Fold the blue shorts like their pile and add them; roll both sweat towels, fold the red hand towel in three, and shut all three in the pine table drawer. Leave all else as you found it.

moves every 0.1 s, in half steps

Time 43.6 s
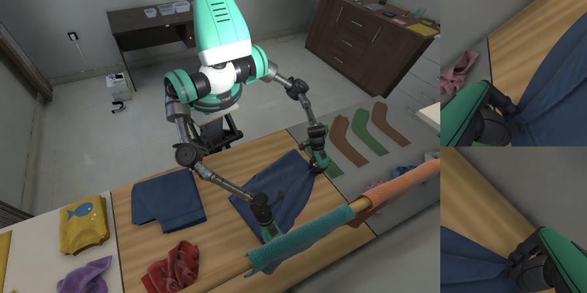C553 R555729300501600499555498416000t515539624i521554626m504554625r487552622l472553610e471676369 L621729384495600507446491584003t516463625i522445626m505445625r487448622l472448610e611682486

R504500495496500498500t500481500i500520499m500519500r500522500l499526500 L502500493496500498500t499519500i499480499m498481500r499478500l500475500
R504498495496500498500t500477501i500521499m500516500r501515499l501516499e500494497 L504500495t499521500i499482499m499483500r501485499
R504498495t500483501i500514499m500511500r501508499l501508499 L504498495498500497500i499486499m499490500r501492499l501490499
R504498495498500497500t500494500i500505500r500506499l501504499 L504498495496500498500t500505500i500495500m500496500r501494499l501495499
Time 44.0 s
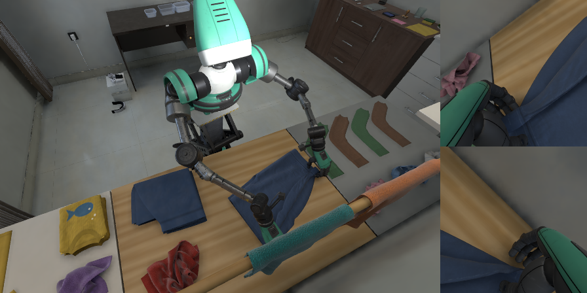C553 R556728298502600496555496416040t515518624i521575625m504573625r488571622l472573610e471675369 L622729383497600505446494584041t515482624i521425625m504426625r487429622l472425610e611683486

R503502498498500497500 L502500496496500498500i500499500
R502500496496500498500t500501500i500499500r500503500 L504500495496500498500t500499500r500497500
R504498495496500498500 L504498495496500498500t500499500
R504500495496500498500 L502498496496500498500
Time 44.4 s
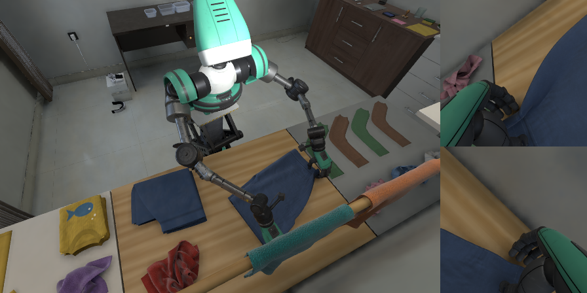C553 R557728297504600494554493416040t515519624i521574625m504575625r487575622l472577609e471675369 L623729382498600502446497584041t515481624i521425625m504426625r488425622l473423609e611683486

R504500495496500498500 L502500496498500497500
R504500495496500498500 L504500495498500497500
R504498495496500498500 L504500492496500498500
R506498491494500495500 L507500490496500498500
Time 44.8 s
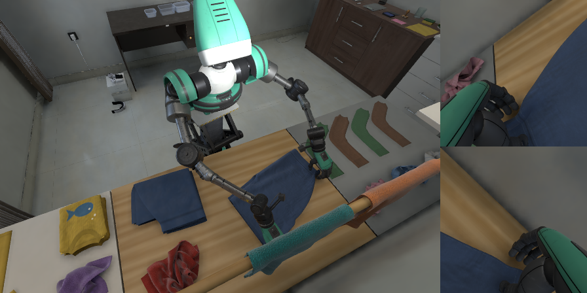C553 R558728296506599491554489417040t515519624i521574625m504575625r487575622l472577609e472676369 L624729380500600500446500584041t515481625i521425625m504426625r488425622l473423609e611683486

R508496487492500493500 L509500486496500498500
R511496484491500494500 L511500482495498496500e501496487
R511496484490500493500 L513500481
R511496484490500493500 L513500481496500498500
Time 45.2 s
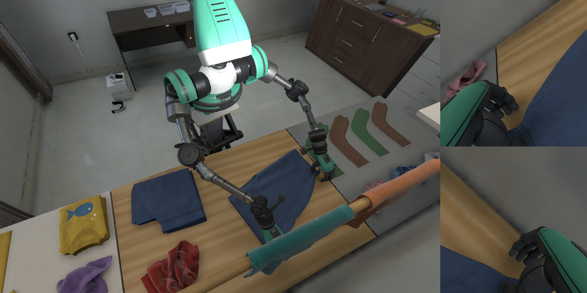C553 R560728292511598484554481418040t515519624i521574625m504575625r487575622l472577609e473676370 L626729376501600498445503584041t515481625i521425625m504426625r488425622l473423609e611683484

R509498486490500493500 L511498482495502496500
R511496484490500493500 L513498483495500496500
R509498486491500494500 L511498482496500498500
R506498491 L506500488
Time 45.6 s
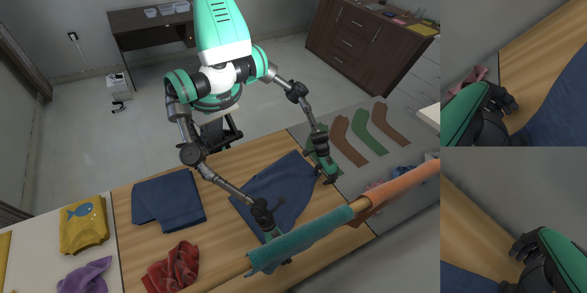C553 R562727289515596478553473419040t515519624i521574625m504575625r487575622l472577609e475677370 L629729372503600495446506584041t515481625i521425625m504426625r488425622l473423609e610683481

R503498498 L502500496499500498500
R500498500499500498500 Lt500499500
hold
hold
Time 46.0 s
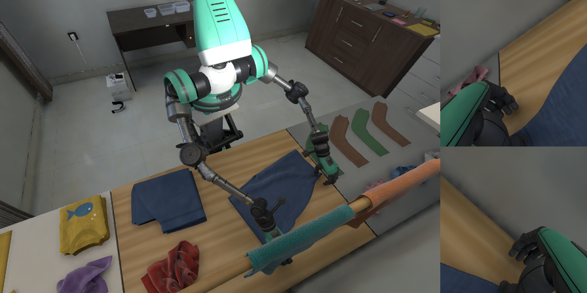C553 R562727289515596477553472420040t515519624i521574625m504575625r487575622l472577609e475677371 L629729372504600494446507584041t515481625i521425625m504426625r488425622l473423609e610683481

R499482506501496502500t500498500i500502500m500502500r500502500l500502500 L495482504503504500500t500500499i500499500m500499500r500499500
R498464514504492505500t500493500i500507500m500507500r500507500l500507500 L490464507505508504500t500507500i500494500m500494500r500494500l500495500
R497450527508488507500t500489500i500511500m500510500r500511500l501509501 L484448512506512505500t500511500i500489500m500489500r500489500l500489500
R496450535510484507500 L473446515509518506500i500491500
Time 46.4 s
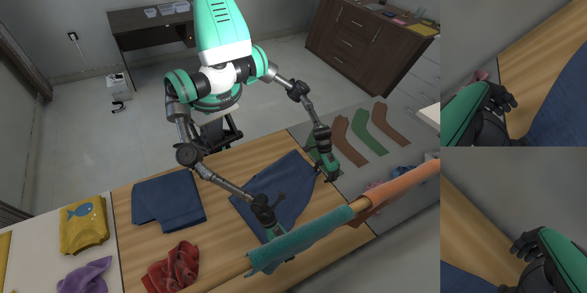C553 R562720293513597482559477422056t515511624i521583625m504582625r487583622l472585610e471675369 L626722374501600498451502587055t515488625i521418626m504418625r488417622l472415609e611681481

R500458540508478507500t500495500 L465454513507524502500
R504470542506474508500l500502499 L459466512503530500500l500499500
R508480541506474508500 L453476514501532502500
R512480543505474506500e491486494 L448480514501532502500
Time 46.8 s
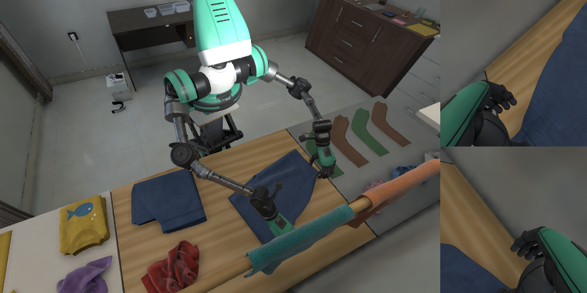C553 R563714302511599488573484433062t515508624i521585625m504585625r487586622l473587609e467673367 L617715377500600500471500596062t515492624i521415626m504415625r488414622l472412609e613678484

R513482545505474506500l500501500 L441482511500530500500
R516484545505474506500 L436482507500530500500
R520486547505474506500 L429484505500532500500
R526488548505474506500 L424486504498532501500
